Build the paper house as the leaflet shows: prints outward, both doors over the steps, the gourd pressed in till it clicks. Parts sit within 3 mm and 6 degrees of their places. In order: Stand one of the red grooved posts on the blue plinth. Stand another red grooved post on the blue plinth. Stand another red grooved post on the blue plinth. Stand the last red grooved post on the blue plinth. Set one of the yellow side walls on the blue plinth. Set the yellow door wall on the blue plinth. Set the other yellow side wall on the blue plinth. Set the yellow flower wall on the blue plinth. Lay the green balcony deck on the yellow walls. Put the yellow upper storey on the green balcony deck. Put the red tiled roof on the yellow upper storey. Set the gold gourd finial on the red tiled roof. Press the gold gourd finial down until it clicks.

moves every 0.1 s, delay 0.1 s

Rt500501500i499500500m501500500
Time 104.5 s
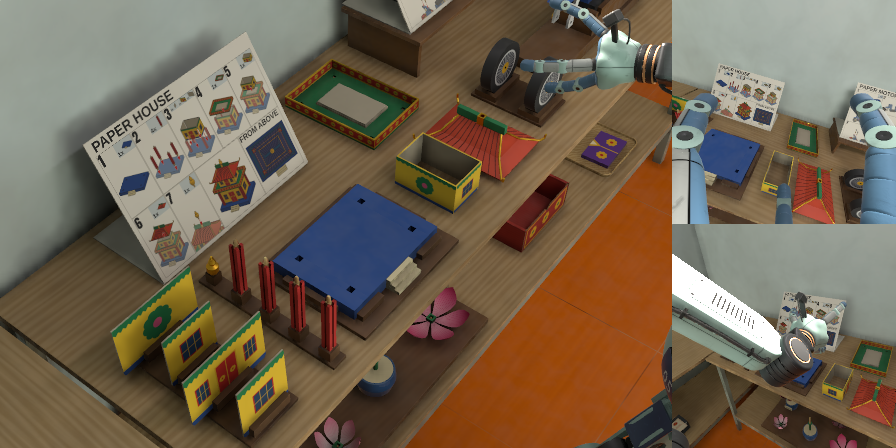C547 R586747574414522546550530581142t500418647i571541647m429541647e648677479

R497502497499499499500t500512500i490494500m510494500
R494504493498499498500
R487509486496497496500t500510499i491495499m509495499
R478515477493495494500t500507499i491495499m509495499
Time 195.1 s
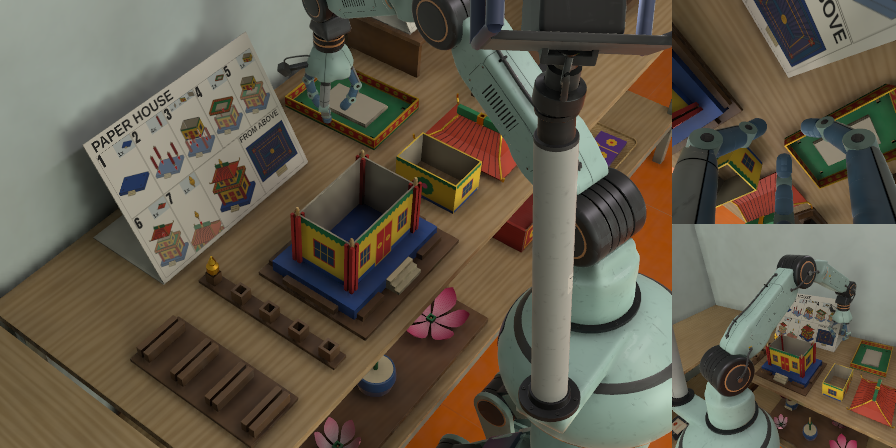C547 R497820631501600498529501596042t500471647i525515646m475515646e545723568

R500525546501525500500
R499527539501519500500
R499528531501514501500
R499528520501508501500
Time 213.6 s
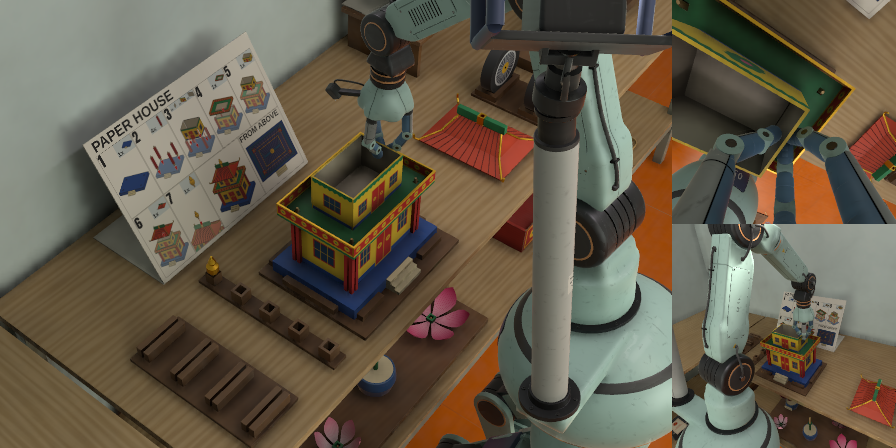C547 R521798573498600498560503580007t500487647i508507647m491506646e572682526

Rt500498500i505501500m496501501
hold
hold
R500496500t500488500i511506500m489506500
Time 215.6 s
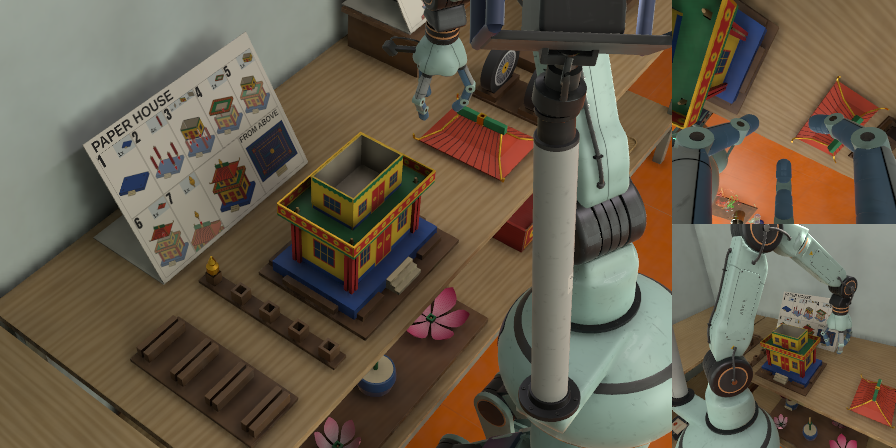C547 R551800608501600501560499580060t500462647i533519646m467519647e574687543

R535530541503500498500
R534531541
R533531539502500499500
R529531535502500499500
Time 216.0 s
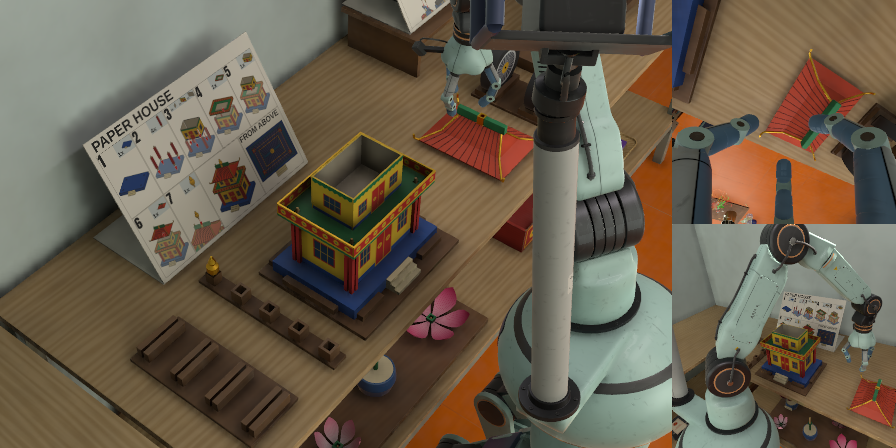C547 R566813626503600502560496580060t500462647i533519646m467519647e576696560

R523530528502500499500
R515525518
R508520510
R503514504
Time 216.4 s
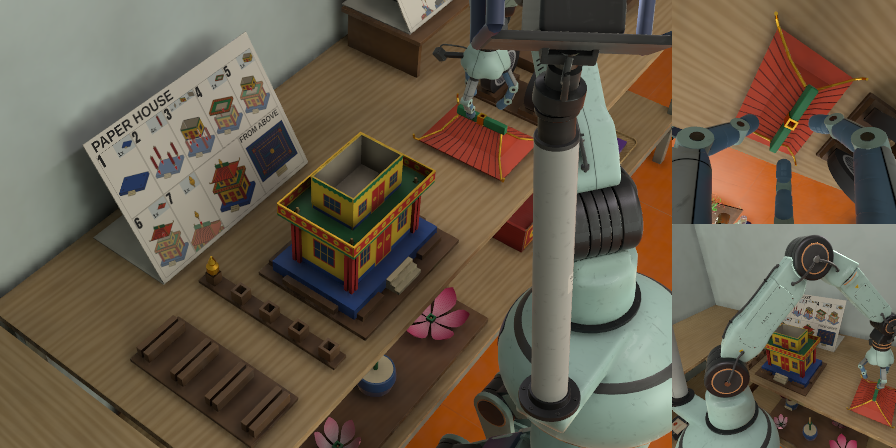C547 R575825636503600504561495579060t500462647i533519646m467519647e578704570

R500509501
hold
hold
hold
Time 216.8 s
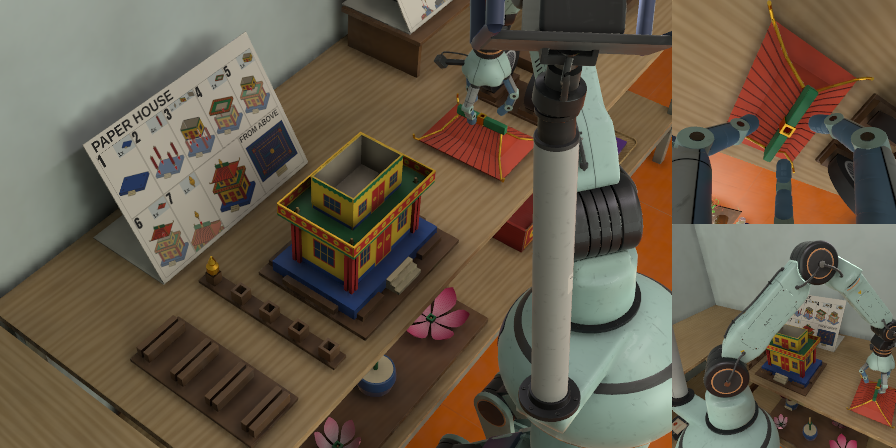C547 R575828637504600504560494579060t500462647i533519646m467519647e578705571

hold
R500508500
R500516500501500499500
R500518500
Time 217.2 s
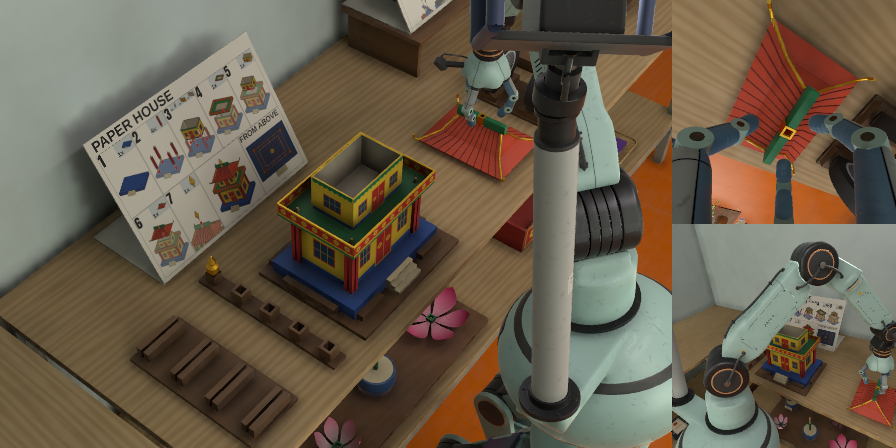C547 R575830637504600505560494579060t500462647i533519646m467519647e578706571

R500516500
R500509500
R500503500
hold
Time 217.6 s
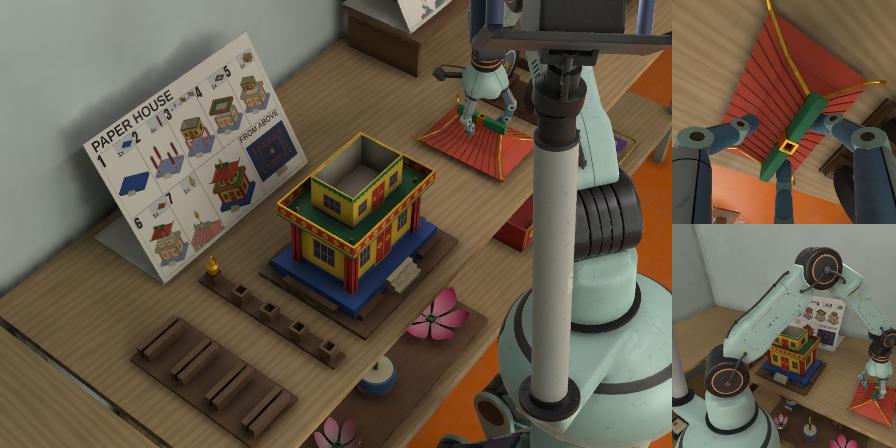C547 R575835637505600505560493579060t500462647i533519646m467519647e577709574

hold
Rt500512502i495497500m505497500
Rt500509504
Rt500510503
Rt500514499m502499500
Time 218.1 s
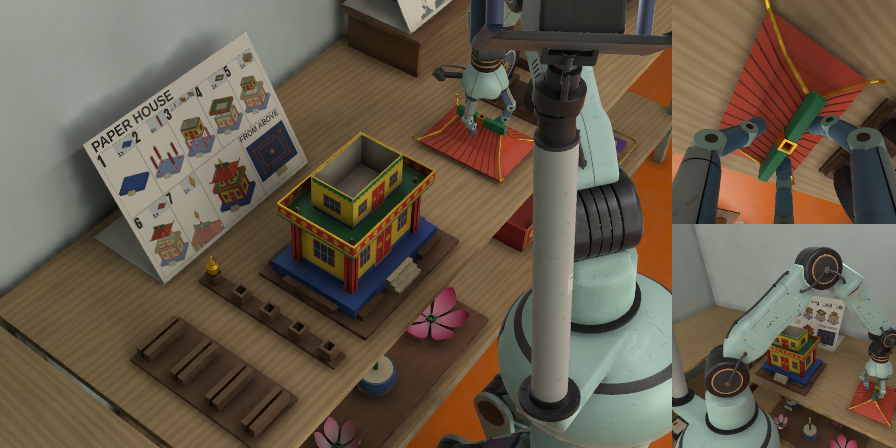C547 R575835637505600505560493579047t500472650i528516646m471516647e577709574

Rt500518497
Rt500518496
Rt500511497
Rt500507498
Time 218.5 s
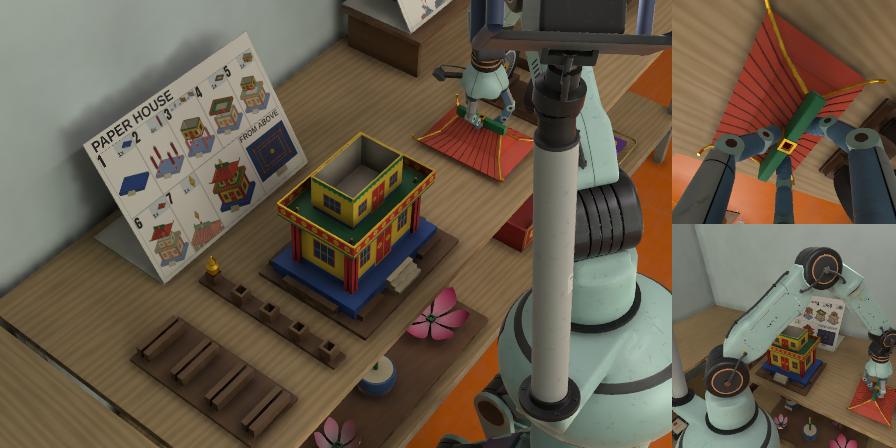C547 R575835637505600505560493579034t500490647i528517646m472517647e577709574

Rt500509496
Rt500512494i500497500m500498499
Rt500513493i500496501m500496499
Rt500513492i500493501m500493499
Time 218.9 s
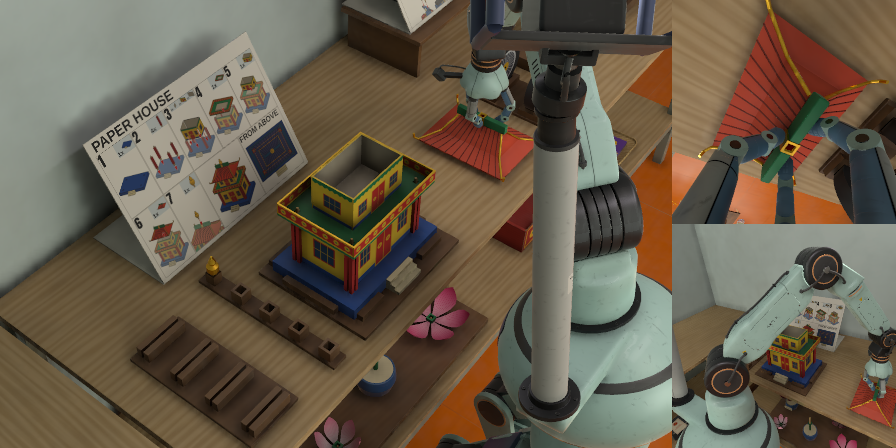C547 R575835637505600505560493579033t500494646i528519647m472519647e577709574

Ri500491500m500491499
R500497500i499488498m501488499
R500491500
R500480500500498500500
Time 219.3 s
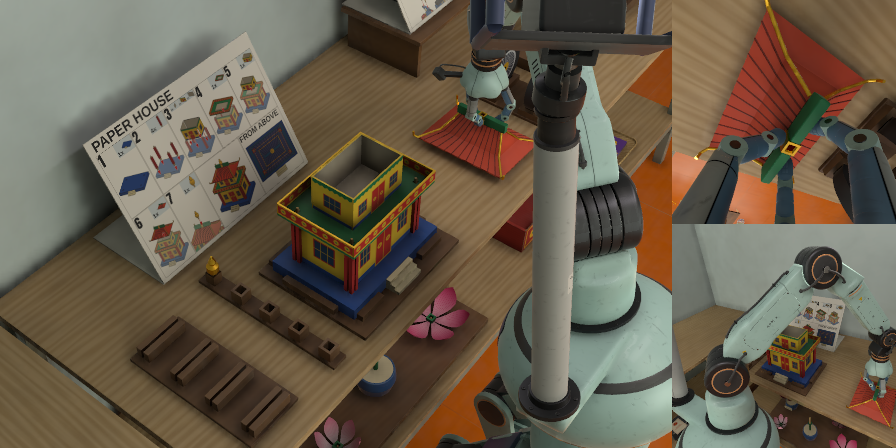C547 R575834637505600505560493579033t500493646i528517648m472518647e577709574

R499469499500496500500
R497456495500491500500
R494446491500487500500
R489443486499483500500
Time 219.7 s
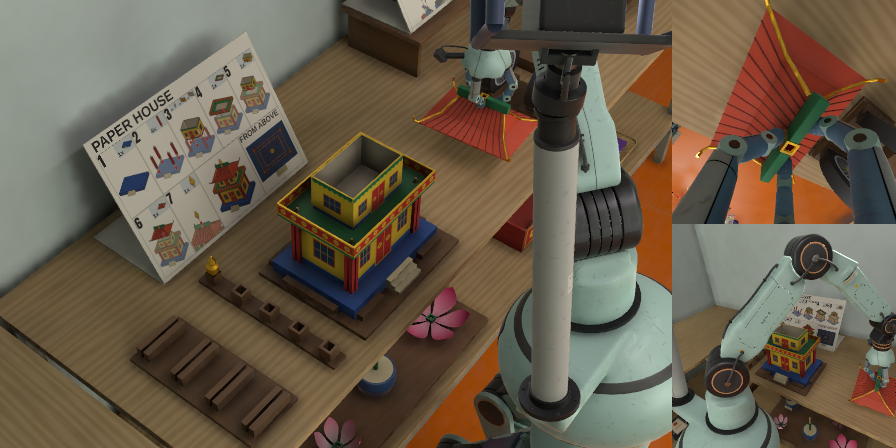C547 R574816635504600506550493586033t500493646i528517647m472517647e578698563

R484446481499481500500
R480450476500479500500
R477453471500477500500
R474458467499476500500
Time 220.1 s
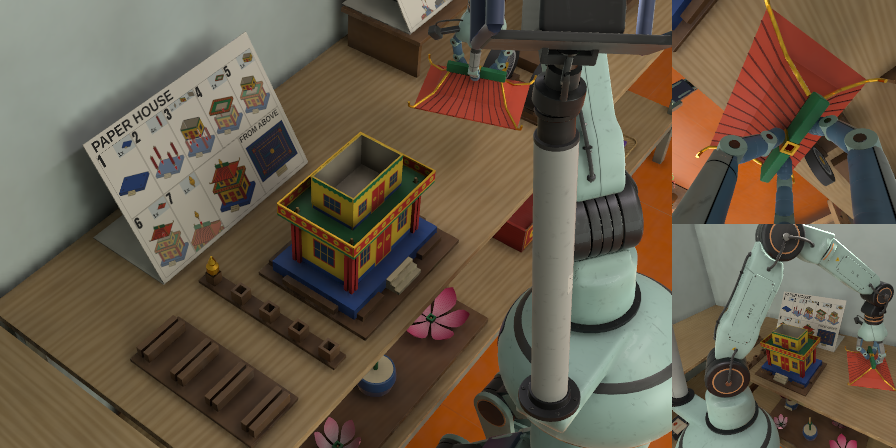C547 R565793625501600508520492598033t500493646i528517647m472517647e578687546

R471462465499475500500
R468466462499474500500
R467471459499474500500
R466475457499474500500
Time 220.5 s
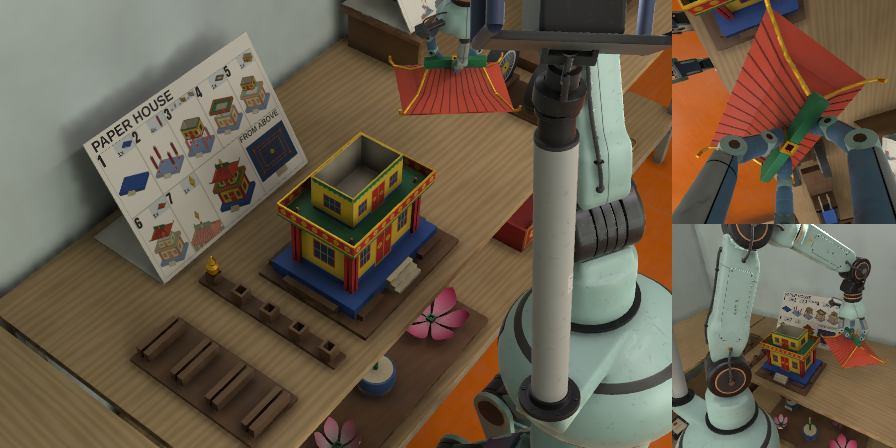C547 R552778608499600508482492598033t500493646i528517647m472517647e580680528

R465478457499474500500
R463481455499475501500
R463484455499476501500
R463488454499477500500
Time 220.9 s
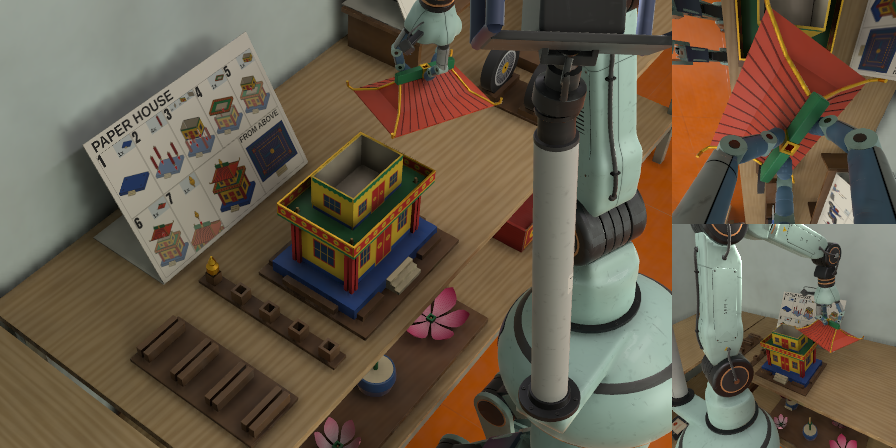C547 R536769589496600507447492585033t500493646i528517647m472517647e584677516

R462491454499479500500
R461494454499482501500
R462498454499484501500
R467502458499488501500
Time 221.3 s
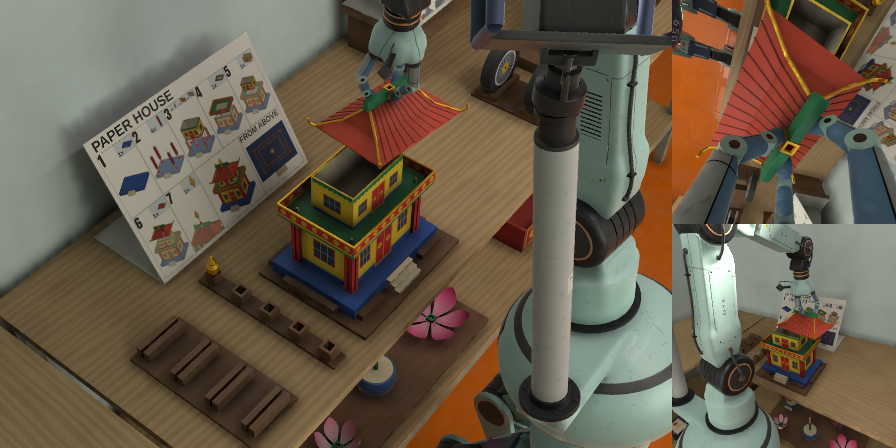C547 R520767569495600506426492566033t500493646i528517647m472517647e587677512

R473506466498492501500
R481510477
R488512487
R494511494
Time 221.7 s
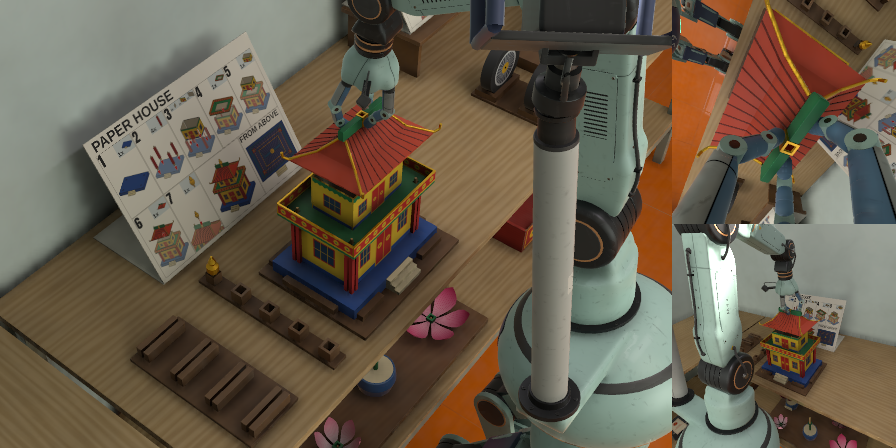C547 R511770558494600504421493561033t500493646i528517647m472517647e585677514

R499508498
hold
hold
hold
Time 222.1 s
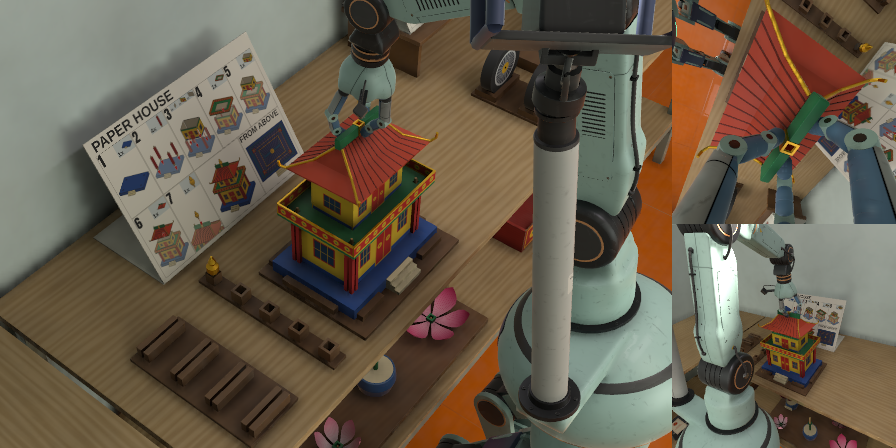C547 R511772558494600504421493561033t500493646i528517647m472517647e585677514

R499505500503500501500
R499509500505500502500
R500509499503500502500
R500508500
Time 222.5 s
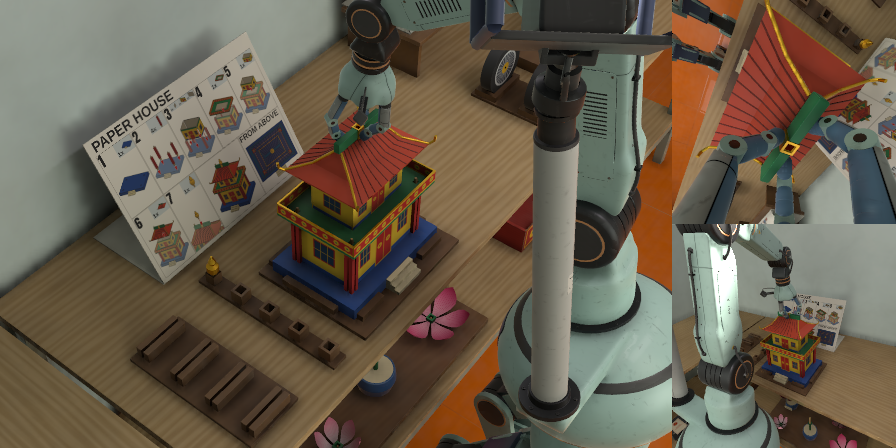C547 R511775558492599508421488561033t500493646i528517647m472517647e585677514

R500509500
R500508500
R500505500
R500504500
